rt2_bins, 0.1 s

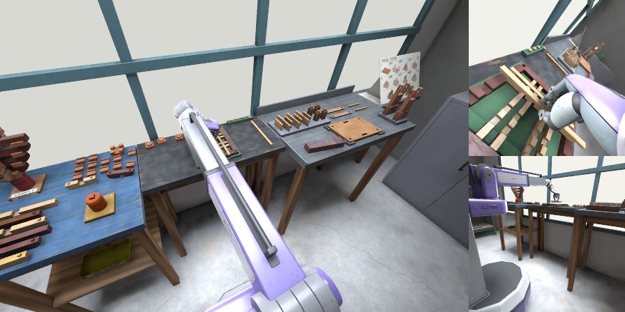R 800 -79 881, 0 -4 -100, 13 -99 4, 7, tips 15 37 122, 23 60 122, 6 57 123, -8 28 65, -17 31 57. Base. Camera 32 137 1487, 67 -30 -68, -41 -91 0

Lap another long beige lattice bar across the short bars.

0 129 134 125 127 129 130 255 128 128 128 128 128 128 128 128 128 128 128 128 128 128 128 128 128 128
